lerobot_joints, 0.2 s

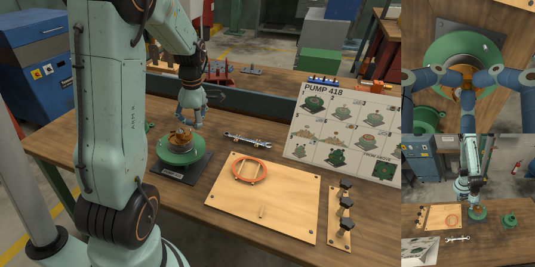R joints -7 3 118 -2 50 -156, 376 46 185, 1 -1 -100, -96 27 -1, 13, tips 0 -16 131, 12 7 132, -12 7 132. Torso joints 273. Base. Camera -199 -261 653, 71 35 -61, 43 -90 -2
{"j1.pos": -7.4, "j2.pos": 3.4, "j3.pos": 117.9, "j4.pos": -2.2, "j5.pos": 50.3, "j6.pos": -155.9, "grip.pos": 9, "thumb_x.pos": 0.0, "thumb_y.pos": -15.6, "thumb_z.pos": 131.5, "index_x.pos": 12.4, "index_y.pos": 6.8, "index_z.pos": 131.5, "middle_x.pos": -12.1, "middle_y.pos": 6.7, "middle_z.pos": 131.6, "t1.pos": 272.8, "forward.pos": 0.0, "left.pos": 0.0, "turn_left.pos": 0.0}

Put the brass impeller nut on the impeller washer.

{"j1.pos": -14.2, "j2.pos": 4.1, "j3.pos": 116.8, "j4.pos": -2.7, "j5.pos": 51.1, "j6.pos": -159.3, "grip.pos": 0, "thumb_x.pos": 0.0, "thumb_y.pos": -13.2, "thumb_z.pos": 129.9, "index_x.pos": 7.9, "index_y.pos": 4.4, "index_z.pos": 128.9, "middle_x.pos": -7.7, "middle_y.pos": 4.4, "middle_z.pos": 128.9, "t1.pos": 272.8, "forward.pos": 0.0, "left.pos": 0.0, "turn_left.pos": 0.0}
